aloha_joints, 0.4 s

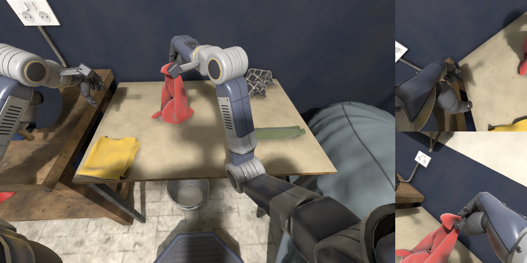R joints -15 54 -7 95 14 -70 4, 610 48 1054, 52 39 -76, 69 33 64, 0, tips 15 37 125, 20 51 126, 5 51 126, -12 47 122, -28 49 109. L joints 59 76 -58 93 57 -78 22, 583 324 961, 18 0 -98, -98 0 -18, 60, tips 15 -9 125, 21 -84 125, 4 -84 126, -13 -85 121, -27 -84 111. Torso joints 447. Base. Head -3 50. Camera 111 -3 1304, 64 -4 -77, -5 -100 0
[1.034, 1.329, -1.018, 1.627, 0.990, -1.360, 0.390, 0.62, 0.015, -0.009, 0.125, 0.021, -0.084, 0.125, 0.004, -0.084, 0.126, -0.013, -0.085, 0.121, -0.027, -0.084, 0.111, -0.260, 0.934, -0.117, 1.655, 0.245, -1.229, 0.063, 0.00, 0.015, 0.037, 0.125, 0.020, 0.051, 0.126, 0.005, 0.051, 0.126, -0.012, 0.047, 0.122, -0.028, 0.049, 0.109, 0.447, 0.000, 0.000, 0.000, -0.054, 0.872]

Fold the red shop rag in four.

[1.034, 1.329, -1.018, 1.626, 0.990, -1.359, 0.389, 0.63, 0.015, -0.009, 0.125, 0.022, -0.084, 0.125, 0.004, -0.084, 0.126, -0.013, -0.085, 0.121, -0.028, -0.087, 0.109, -0.238, 0.966, -0.091, 1.786, 0.226, -1.393, 0.124, 0.00, 0.017, 0.062, 0.115, 0.020, 0.037, 0.120, 0.005, 0.044, 0.122, -0.012, 0.048, 0.122, -0.027, 0.050, 0.109, 0.447, 0.000, 0.000, 0.000, -0.055, 0.871]
